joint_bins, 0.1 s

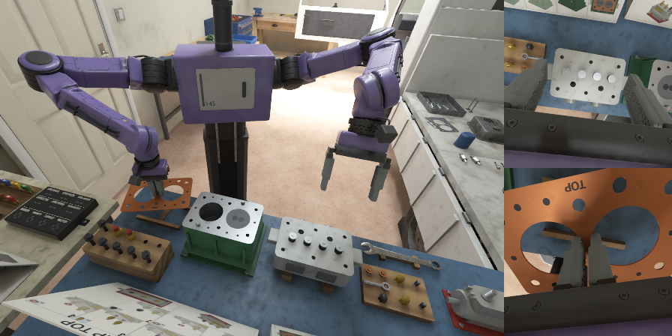R joints 128 70 33 137 61 79 42, 346 -255 122, 1 0 -100, -5 -100 0, 9. L joints 132 49 53 95 91 69 -5, 607 233 340, 42 -19 -89, -42 -91 0, 94. Torso joints 776. Base. Camera 928 -45 701, -75 14 -65, 15 99 3

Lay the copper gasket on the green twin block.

135 128 128 129 133 133 111 0 128 128 128 128 128 128 128 255 128 128 128 128
